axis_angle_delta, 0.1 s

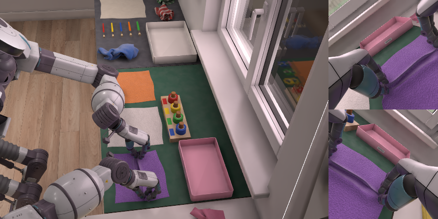R 699 -334 21, 0 0 -100, 98 21 0, 1, tips 22 48 152, 30 68 154, 6 71 154. L 676 -134 23, 5 0 -100, -100 0 -5, 0, tips 22 -47 155, 30 -66 155, 6 -63 155. Base. Camera 675 -1175 1287, 7 72 -69, 100 -6 4

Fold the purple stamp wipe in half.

right position: 0.0 0.0 0.0; gripper: 0.1; thumb: 0.0 0.4 -0.1; index: 0.0 -0.4 -0.1; middle: 0.0 -0.2 -0.1
left position: 0.0 0.0 -0.2; rotation: 0.60 0.70 -0.39 0.1; thumb: 0.1 -1.3 -0.4; index: -0.1 0.8 -0.3; middle: 0.1 0.5 -0.2
base: 0.0 0.0 0.0
